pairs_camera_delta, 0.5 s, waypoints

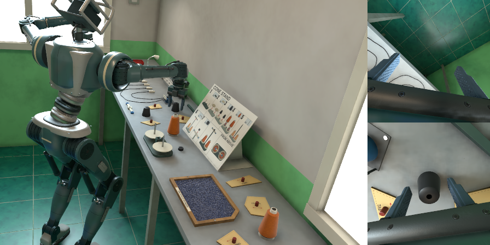R -49 -96 2190, -13 90 41, 91 28 -32, 72. L -606 -429 2200, -9 87 48, -86 -31 40, 110. Base. Camera 861, 13 -90 -42

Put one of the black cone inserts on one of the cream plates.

R: position x=+0 y=+0 z=+0 rotation rx=+0.1 ry=-0.4 rz=-0.2 grip=-39 | L: position x=+0 y=+0 z=-1 | base forward=+0 left=-1 turn_left=+0.0
